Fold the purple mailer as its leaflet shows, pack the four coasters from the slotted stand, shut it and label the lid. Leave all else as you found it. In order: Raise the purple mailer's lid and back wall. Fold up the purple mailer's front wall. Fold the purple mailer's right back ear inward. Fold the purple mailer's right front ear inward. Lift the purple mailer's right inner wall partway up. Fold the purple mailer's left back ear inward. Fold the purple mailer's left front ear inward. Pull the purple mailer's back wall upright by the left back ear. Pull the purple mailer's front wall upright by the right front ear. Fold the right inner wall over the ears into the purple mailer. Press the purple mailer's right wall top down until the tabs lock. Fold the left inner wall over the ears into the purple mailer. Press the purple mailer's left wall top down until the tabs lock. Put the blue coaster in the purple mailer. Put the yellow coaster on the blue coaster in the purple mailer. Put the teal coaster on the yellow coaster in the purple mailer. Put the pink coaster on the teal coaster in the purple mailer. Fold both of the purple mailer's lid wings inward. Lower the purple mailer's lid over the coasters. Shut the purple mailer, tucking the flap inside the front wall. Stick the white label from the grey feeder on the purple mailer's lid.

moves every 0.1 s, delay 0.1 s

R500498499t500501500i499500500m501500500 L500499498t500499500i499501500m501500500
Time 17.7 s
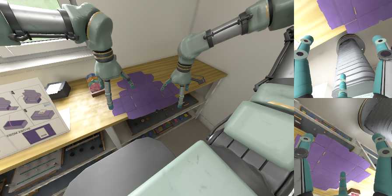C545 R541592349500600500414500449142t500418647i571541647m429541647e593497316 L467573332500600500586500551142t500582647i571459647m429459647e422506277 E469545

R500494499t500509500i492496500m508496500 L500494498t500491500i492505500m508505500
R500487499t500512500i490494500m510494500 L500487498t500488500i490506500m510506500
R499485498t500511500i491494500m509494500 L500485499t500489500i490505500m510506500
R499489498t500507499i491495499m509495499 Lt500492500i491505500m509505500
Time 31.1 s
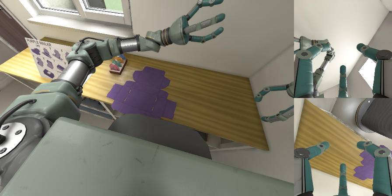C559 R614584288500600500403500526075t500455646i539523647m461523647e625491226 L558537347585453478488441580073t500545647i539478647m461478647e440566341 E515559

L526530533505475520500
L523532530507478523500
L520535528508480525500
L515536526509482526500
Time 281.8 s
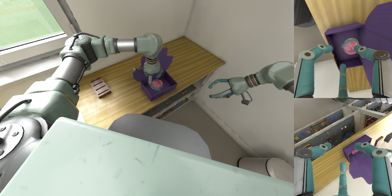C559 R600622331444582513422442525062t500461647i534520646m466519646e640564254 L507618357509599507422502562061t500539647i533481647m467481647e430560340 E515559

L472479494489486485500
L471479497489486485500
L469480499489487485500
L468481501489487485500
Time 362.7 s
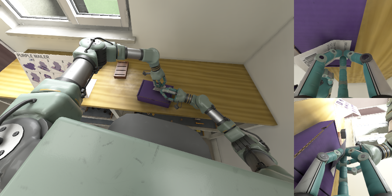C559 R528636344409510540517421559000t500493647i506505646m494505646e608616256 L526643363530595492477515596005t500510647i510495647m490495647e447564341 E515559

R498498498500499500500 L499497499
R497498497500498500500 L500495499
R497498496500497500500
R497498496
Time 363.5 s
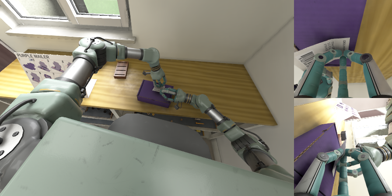C559 R527636343408510537515421560000t500493647i506505646m494505646e608616257 L526643362530595492477515596006t500511647i510494647m490495647e447564341 E515559

hold
hold
Li500501500
hold
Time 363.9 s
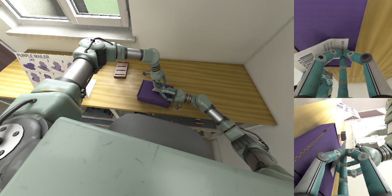C559 R527636343408510537515421560000t500493647i506505646m494505646e608616257 L526643363530595492477515596006t500511647i510494646m490495647e447564341 E515559

hold
L500502499
L500505499
L499509499t500501500e504504499
L499511498i501500501e505506499
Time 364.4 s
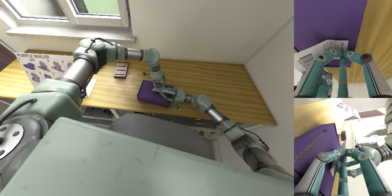C559 R527636343408510537515421560000t500493648i506505646m494504646e608616257 L526643363530595492477515596004t500509646i509494646m490495647e447564342 E515559

Ri489488492m511493493 Lt500503501
L499510497t500504502
Lt500506503i504500502
Lt500507504i506500503
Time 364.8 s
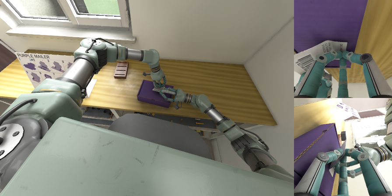C559 R527636343408510537515421560000t500493648i506504646m494504646e608616258 L526644363530595492477515596001t500507644i506494645m490495647e447564342 E515559

Lt500508505
Lt500509505i507500503
Lt500510505i508501503
Lt500511506i509501504
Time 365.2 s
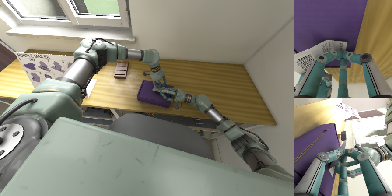C559 R527636343408510537515421560000t500493648i506504646m494504646e608616258 L526644363530595492477515596001t500506644i506494645m490495647e447564342 E515559

Lt500512506
Lt500513506i510501504
Lt500514506i511501504
Rt500509495i492492494m508495495 Lt500514506
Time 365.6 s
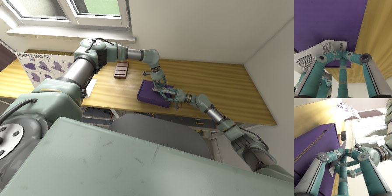C559 R527636343408510537515421560000t500493648i506504646m494504646e608616258 L526644363530595492477515596001t500507645i506495645m490495647e448564342 E515559

Rt500503498i497497498m503498498 Lt500515506i512500504
R500498499t500499500i501500500m499500500 Lt500516507
Rt500498500i502501500m498501500 Lt500516507i513500505
R500497500t500497500i503502500m497502500 Lt500517507
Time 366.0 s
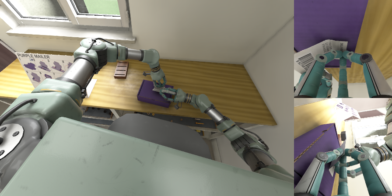C559 R527636343408510537515421560002t500491648i507505647m492505647e608616258 L526644363530595492477515596002t500508645i507495646m490495647e448564342 E515559

Rt500496500i504502500m497503500 Lt500517507i513499505
R499497500t500488499i510505500m490506500 Lt500518507
R499497499t500486498i510505500 Li513498505
Rt500488497 Lt500519507i514498505
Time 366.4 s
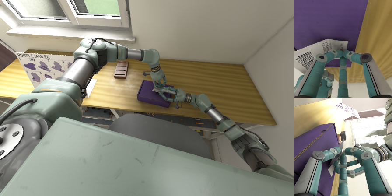C559 R527635344408510537515421560022t500479647i515509646m484510646e608616259 L527644363530595492477515596003t500509645i508496646m490495647e448564342 E515559

Rm497501500
R500497498t500499498
Rt500502499 Lt500519507i514497505
Rt500503500 Li515497505
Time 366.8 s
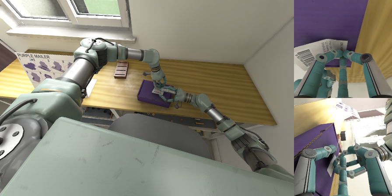C559 R527635344408510537515421559030t500473645i518511647m482511647e609616258 L527644363530595492477515596003t500509645i508496646m490495647e448564342 E515559

R500498496t500504500 Lt500520507
R500498494t500504500
R499499492t500504500 Li515496505
R498499491t500504500
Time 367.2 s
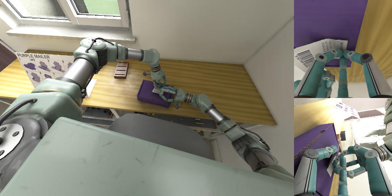C559 R527635343408510537515421559028t500477646i518511647m482511647e609616257 L527643363531595492477516596005t500510646i509496646m490495647e448564342 E515559

R497499491t500503500 L497511499
R498499492t500503500 Lt500517506
R498499494t500500501
R498500495 Lt500516506
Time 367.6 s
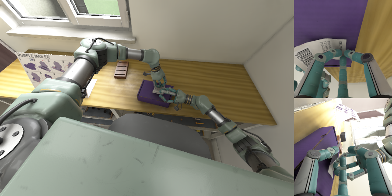C559 R526634340408510537515421560026t500480646i518511647m482511647e610616256 L527643364530595492477515596007t500512647i511495647m490495647e448564343 E515559

Rt500499500 Lt500515506i512496505
R499500498
Lt500514506
Lt500514505i511496505
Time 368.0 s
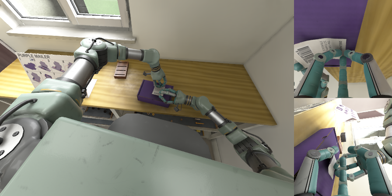C559 R526635339408510537515421560026t500479646i518511647m482511647e610616256 L527643364530595492477515596007t500511647i511495647m490495647e448564343 E515559

Lt500514505
Lt500513505
hold
R500500501 Li510496505
R500500502
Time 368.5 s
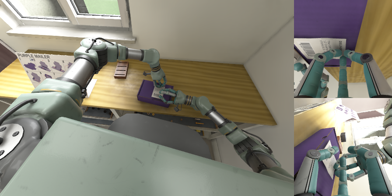C559 R526635339408510537515421560026t500479646i518511647m482511647e610616256 L527643364530595492477515596007t500511647i511494647m490495647e448564343 E515559

Lt500512505
Lt500512504
Li509496505
Lt500511504
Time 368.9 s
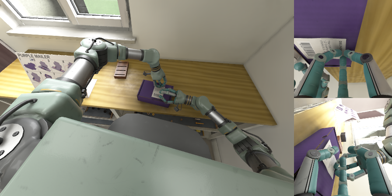C559 R526635340408510537515421560026t500479646i518511647m482511647e610616256 L527643364530595492477515596007t500512647i510495647m490495647e448564343 E515559

hold
R504497498t500491500i507504500m493504500 L497507499
R511491494t500483500i514508500m486508500 L497497499t500510503i509496504
R519486491i513507500 L495492493t500509503
R522482488t500492500 L493490483
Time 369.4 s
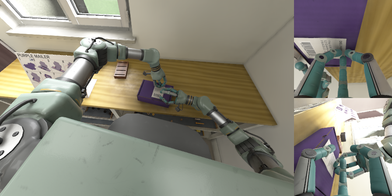C559 R529633338408510537515421560052t500465647i529517647m471517647e613614253 L526642362530595492477516596014t500518649i514493649m490495647e447563342 E515559

R526480487 L490491472t500502501i504498501
R532478485 L490495466t500493498i496502498
R539477486e520487481 L491501470t500491497i492503496
R543477486e517489479 L495507482
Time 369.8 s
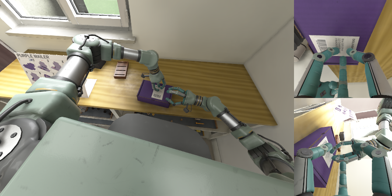C559 R540626333408510537515421560059t500462647i533519647m468519647e620609247 L523641353530595492477515596011t500514648i514493649m490495647e441561342 E515559

R545478487e515490479 L497511493i495502498
R545478487e513491479 L499512499
R544478487e512490481 L499510499
R543477487e510492482 L499507498
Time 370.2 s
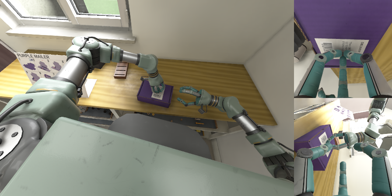C559 R555618329408510537515421560059t500462647i533519647m468519647e626606239 L523644352530595492477515596005t500509646i509494646m490495647e441562341 E515559

R536481489e507494487
R522488494e503498493 Li501501500
L499502497t500503502
L499494497i502501501
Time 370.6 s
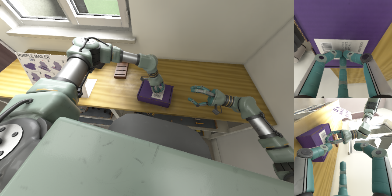C559 R565614327408510537515421560059t500462647i533519647m468519647e628604235 L523644352530595493477515596004t500509645i508494646m490495647e441563342 E515559

L498489492
L495488484t500503502
L493490476t500501500
L491495472t500499499
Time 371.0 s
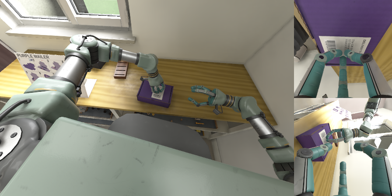C559 R565614326407510537515421560059t500462647i533519647m468519647e627604234 L522641347530595492477515596007t500512648i510495647m490495647e439560341 E515559

L492500477e493499499
L494507486e497503499
L497511494e503505500
L499513498e502510499
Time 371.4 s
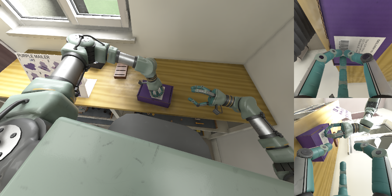C559 R565614326408510537515421560059t500462647i533519647m468519647e628604235 L520643342530595492477515596006t500511647i510495647m490495647e437561341 E515559

L500510499e502510499
L499506499e501507499
Lt500501501i501500500e503504500
L499505498
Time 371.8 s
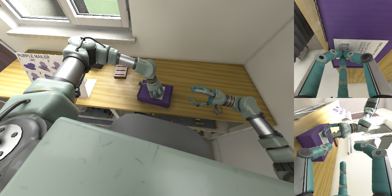C559 R565614327408510537515421560059t500462647i533519647m468519647e628604235 L520644342530595492477515596004t500509645i508494646m490495647e438562342 E515559

Lt500502502
Lt500503502
Lt500504503
Lt500505503i502501501
R499499499
Lt500506503
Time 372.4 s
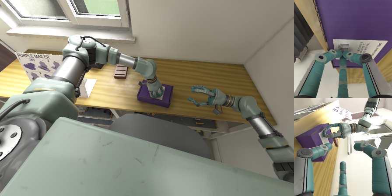C559 R565614327408510537515421560059t500462647i533519647m468519647e628604235 L520644342530595492477515596004t500509646i509495646m490495647e438561342 E515559

Li503500501
R499499499 Lt500507503
hold
Lt500508503
R499499499 Li503500502
Lt500508504
Lt500508504
Lt500508504i504499502
L499504498t500513504i508496502m497498500
L499497498t500523503i517491501m489494499
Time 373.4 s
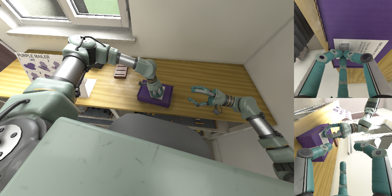C559 R565614326408510537515421560059t500462647i533519647m468519647e628604235 L520644342530595492477515596005t500510646i509495646m490494647e438561342 E515559

L499489498t500529502i525486500m484491500
L498481500t500532501i524487499
L495476501t500522499i508495499m492495500
L479470502t500499499i497500500
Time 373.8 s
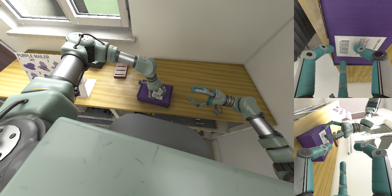C559 R565614326408510537515421560059t500462647i533519647m468519647e627604234 L520639341530595492477515596057t500544647i533482646m475486647e437558341 E515559

L461467505t500488500i494502501
L447465506t500487500i495502500
L442465507
L441464508
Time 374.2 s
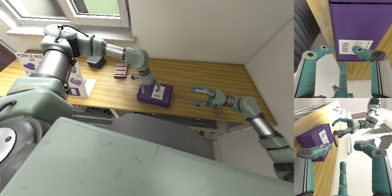C559 R565614326408510537515421560059t500462647i533519647m468519647e628604234 L505628344530595492477515596045t500532647i527485646m474485646e421550338 E515559

L442465508t500499500
L442465508t500499500
L446467507
L462476504
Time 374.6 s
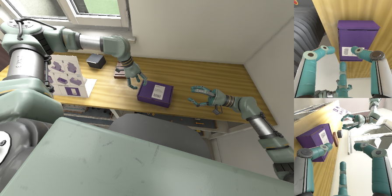C559 R565614326408510537515421560059t500462647i533519647m468519647e628604234 L485616347530595492477515596044t500530647i526485646m474485646e402544329 E515559

L481487502
hold
L500499500
hold
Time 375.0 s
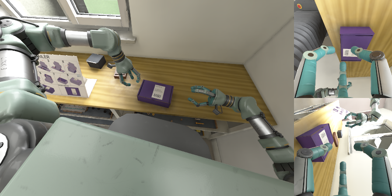C559 R565614326408510537515421560059t500462647i533519647m468519647e628604235 L480613348530595492477516596044t500530647i526485646m474485646e399543327 E515559

hold
hold
hold
hold
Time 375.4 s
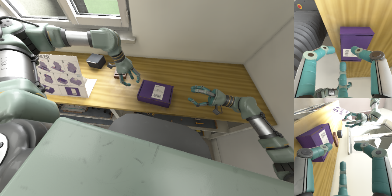C559 R565614326408510537515421560059t500462647i533519647m468519647e628604234 L480613348530595492477515596044t500530647i526485646m474485646e399543327 E515559

hold
hold
hold
hold
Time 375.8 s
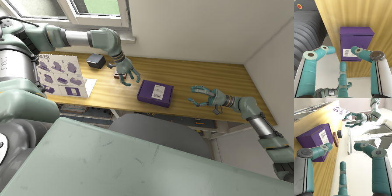C559 R565614326408510537515421560059t500462647i533519647m468519647e628604234 L480613348530595492477515596044t500530647i526485646m474485646e399543327 E515559

done
